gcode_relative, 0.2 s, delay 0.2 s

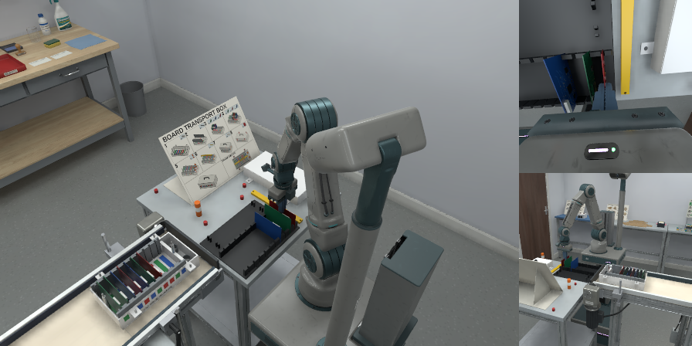R 357 -172 73, 0 0 -100, 1 -100 0, 0. Base. Camera -246 622 1090, 51 -57 -65, -75 -67 -1

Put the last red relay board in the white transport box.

G91 G1 X0.0 Y0.0 Z17.5 A0.0 B0.0 C0.0 S0.0
